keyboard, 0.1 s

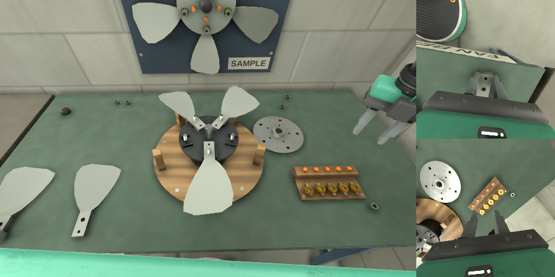R 370 325 288, -1 100 0, 81 0 -58, 40. L -547 529 121, 0 100 -1, -100 0 -2, 30. Base. Head 3 50. Camera 531, 0 77 64, 100 0 0

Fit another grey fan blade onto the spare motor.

L> d4 r14 w4 e1 x29
